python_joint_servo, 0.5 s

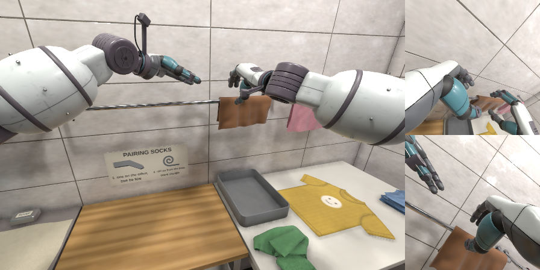R joints 120 65 -78 111 25 -50 67, 859 -324 1342, 76 0 -65, 65 0 76, 52, tips 21 22 153, 30 94 155, 6 94 155. L joints 117 25 -65 87 75 -45 89, 851 -157 1396, 0 -92 -40, -100 0 0, 64, tips 21 -16 153, 30 -100 155, 6 -101 154. Torso joints 453. Base. Head -15 22. Camera 219 -24 1448, 90 -24 -37, -26 -97 0
right.servo_j([2.101, 1.142, -1.355, 1.938, 0.443, -0.867, 1.178])
right.gripper.move(0.052)
right.move_thumb(0.021, 0.022, 0.153)
right.move_index(0.030, 0.094, 0.155)
right.move_middle(0.006, 0.094, 0.155)
left.servo_j([2.035, 0.445, -1.133, 1.519, 1.305, -0.793, 1.553])
left.gripper.move(0.064)
left.move_thumb(0.021, -0.016, 0.153)
left.move_index(0.030, -0.100, 0.155)
left.move_middle(0.006, -0.101, 0.154)
torso.move(0.453)
base.move(0.000, 0.000, 0.000)
head.move(-0.261, 0.383)

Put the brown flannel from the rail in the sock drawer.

right.servo_j([2.083, 1.136, -1.355, 1.910, 0.428, -0.841, 1.179])
left.move_index(0.030, -0.101, 0.155)
